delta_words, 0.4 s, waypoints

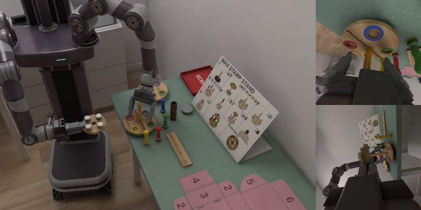R -318 1112 965, 97 0 24, 0 100 0, 11. L -90 1209 1112, -23 81 -54, 92 0 -40, 94. Base. Camera 1279, 0 71 70, 100 0 0

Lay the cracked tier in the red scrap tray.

R right 0 tipaway 0 close 11 L left 1 down 27 away 1 tipaway 0 B500500500
